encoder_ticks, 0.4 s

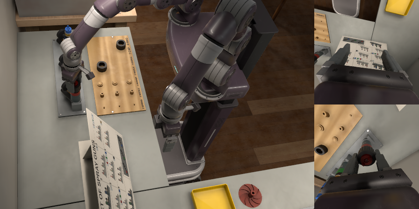R joints -19 69 -4 73 0 42 53, 547 -23 161, 0 0 -100, 56 83 0, 49. L joints 38 1 16 124 0 39 -38, 282 365 358, 0 0 -100, 0 100 0, 94. Torso joints 875. Base. Camera 563 840 1315, -25 -51 -82, -96 22 15
1834,2829,2005,2882,2046,2521,2655,49,2483,2063,2231,3454,2044,2490,1616,94,875,0,0,2048

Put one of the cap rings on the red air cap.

1834,2823,2022,2879,2046,2512,3229,44,2482,2063,2231,3453,2044,2491,1617,94,875,0,0,2048
